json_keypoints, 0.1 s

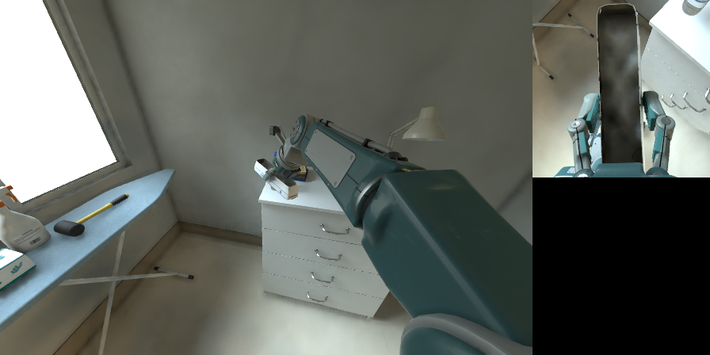R 476 -12 295, 60 20 -77, 30 -95 0, 41. Base. Head -15 30. Camera 29 131 558, 84 -22 -50, -26 -97 0
{"arm": {"points": [403.3, -35.9, 388.3, 466.5, 16.4, 295.6, 484.8, -41.4, 295.3]}, "base": [0.0, 0.0, 0.000], "head": [-0.262, 0.523]}

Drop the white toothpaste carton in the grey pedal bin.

{"arm": {"points": [403.0, -35.3, 388.7, 467.7, 12.4, 296.1, 483.1, -36.1, 295.8]}, "base": [-45.5, 37.0, 0.102], "head": [-0.263, 0.523]}
